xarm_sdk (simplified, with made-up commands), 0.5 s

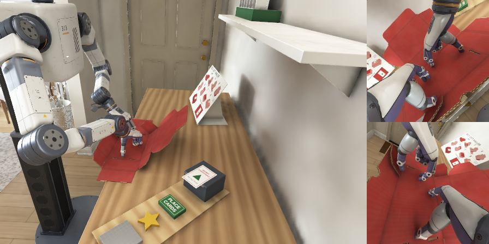R 348 -17 835, 2 2 -100, 45 89 3, 96, tips 15 -12 122, 24 106 124, 7 106 125, -10 40 66, -21 39 60. L 290 88 855, 8 -2 -100, -97 21 -8, 48, tips 16 -16 124, 24 -79 125, 6 -79 125, -10 -40 66, -21 -39 60. Camera 574 -954 1485, 2 89 -46, 100 1 6
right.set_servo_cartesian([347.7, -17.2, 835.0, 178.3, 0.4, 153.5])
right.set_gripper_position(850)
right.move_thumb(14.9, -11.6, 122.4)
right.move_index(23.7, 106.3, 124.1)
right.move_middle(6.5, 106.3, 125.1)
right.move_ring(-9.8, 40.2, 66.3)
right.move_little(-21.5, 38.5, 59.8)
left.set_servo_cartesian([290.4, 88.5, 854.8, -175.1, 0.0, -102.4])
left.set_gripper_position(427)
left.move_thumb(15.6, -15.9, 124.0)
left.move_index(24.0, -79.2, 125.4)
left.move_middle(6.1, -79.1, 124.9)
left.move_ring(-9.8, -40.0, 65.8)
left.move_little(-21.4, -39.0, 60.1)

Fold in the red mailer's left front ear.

right.set_servo_cartesian([343.6, -21.6, 823.5, 180.1, 0.0, 153.8])
right.set_gripper_position(781)
right.move_thumb(12.7, -7.0, 123.2)
right.move_index(23.7, 106.4, 124.3)
right.move_middle(9.2, 94.3, 127.3)
right.move_ring(-9.8, 40.2, 66.1)
right.move_little(-21.3, 38.5, 59.8)
left.set_servo_cartesian([290.1, 88.0, 854.5, -175.2, 0.0, -102.4])
left.set_gripper_position(471)
left.move_thumb(15.4, -10.8, 124.9)
left.move_index(24.0, -79.0, 125.4)
left.move_middle(6.1, -79.0, 124.9)
left.move_ring(-9.9, -40.0, 65.6)
left.move_little(-21.1, -39.1, 59.3)
